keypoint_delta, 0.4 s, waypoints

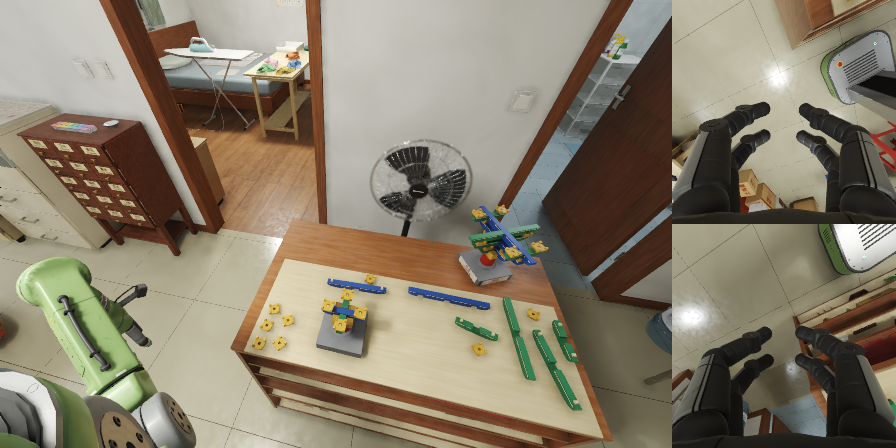R 628 755 -116, 0 100 1, -79 0 61, 25, tips 18 -21 147, 18 21 147, -18 21 147, -18 -21 147. L -473 639 253, 0 100 0, 79 0 -61, 31, tips 18 24 146, 18 -23 146, -18 -24 147, -18 24 146. Base. Head 5 45. Camera 1684, 0 70 71, 100 0 0

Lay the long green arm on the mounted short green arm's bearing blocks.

R500500500496500502504500497i500500500m500500500r500501500 L501500501503500497496500502t500500500i500501500m500500500r500500500 B492452642
